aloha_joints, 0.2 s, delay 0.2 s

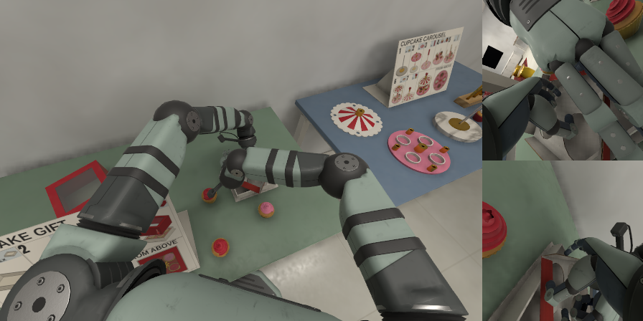R joints 85 -11 74 80 57 44 -47, 482 145 42, 23 -16 -96, 80 59 9, 81, tips 13 2 93, 12 74 96, 4 123 91, -14 117 87. L joints 98 2 22 55 -6 -72 -132, 507 82 29, 1 0 -100, 81 59 1, 25, tips 11 -13 90, 14 -66 90, 5 -37 56, -9 -35 50. Torso joints 785. Base. Head 14 55. Camera 123 18 657, 56 14 -82, 24 -97 0
[1.714, 0.035, 0.384, 0.960, -0.107, -1.250, -2.306, 0.32, 0.011, -0.013, 0.090, 0.014, -0.066, 0.090, 0.005, -0.037, 0.056, -0.009, -0.035, 0.050, 1.485, -0.187, 1.299, 1.405, 1.001, 0.771, -0.821, 1.00, 0.013, 0.002, 0.093, 0.012, 0.074, 0.096, 0.004, 0.123, 0.091, -0.014, 0.117, 0.087, 0.785, 0.000, 0.000, 0.000, 0.244, 0.958]

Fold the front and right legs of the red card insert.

[1.707, 0.037, 0.384, 0.961, -0.107, -1.249, -2.307, 0.13, 0.014, -0.017, 0.090, 0.014, -0.061, 0.089, 0.005, -0.037, 0.056, -0.009, -0.035, 0.050, 1.507, -0.256, 1.370, 1.355, 1.167, 0.690, -0.764, 1.00, 0.013, 0.005, 0.095, 0.013, 0.074, 0.096, 0.004, 0.122, 0.092, -0.014, 0.117, 0.087, 0.784, 0.000, 0.000, 0.000, 0.243, 0.955]
